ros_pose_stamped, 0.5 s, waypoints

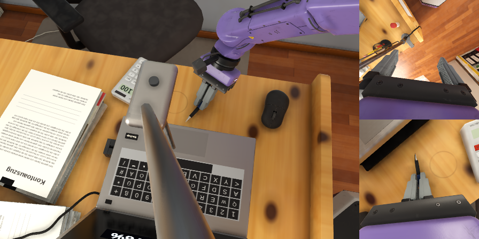R 357 -690 32, 50 12 -86, 28 -96 2, 9. L 515 -91 348, 0 0 -100, 0 100 0, 94. Camera 594 -416 712, -22 -36 -91, -83 56 -2
right_pose: {position: {x: 0.3572, y: -0.6904, z: 0.0324}, orientation: {x: -0.953, y: -0.138, z: -0.268, w: 0.026}}
right_gripper: {position: 0.0086}
left_pose: {position: {x: 0.5150, y: -0.0914, z: 0.3478}, orientation: {x: -0.001, y: 1.000, z: 0.000, w: 0.001}}
left_gripper: {position: 0.0940}

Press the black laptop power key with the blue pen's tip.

right_pose: {position: {x: 0.3574, y: -0.6895, z: 0.0190}, orientation: {x: -0.959, y: -0.118, z: -0.257, w: 0.035}}
right_gripper: {position: 0.0004}
left_pose: {position: {x: 0.5149, y: -0.0911, z: 0.3477}, orientation: {x: -0.001, y: 1.000, z: 0.000, w: 0.000}}
